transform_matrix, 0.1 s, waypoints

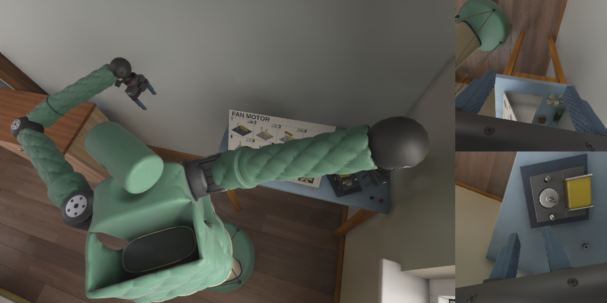R -13 -867 138, -1 13 -99, 100 5 0, 31. L 622 7 383, -12 -17 -98, 82 -58 0, 90. Base. Camera -312 -313 1296, 49 1 -87, -24 -96 -15
right matrix: -0.047 0.999 -0.007 -0.013 0.991 0.048 0.128 -0.867 0.129 -0.001 -0.992 0.138; gripper: 0.031
left matrix: 0.564 0.817 -0.117 0.622 0.800 -0.576 -0.169 0.007 -0.205 0.002 -0.979 0.383; gripper: 0.090
base: 0.000 0.000 0.000

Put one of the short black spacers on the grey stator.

right matrix: -0.028 1.000 -0.003 -0.030 0.995 0.028 0.092 -0.884 0.092 0.000 -0.996 0.119
left matrix: 0.558 0.822 -0.116 0.622 0.804 -0.570 -0.169 0.007 -0.205 0.001 -0.979 0.383
base: 0.000 0.000 0.001
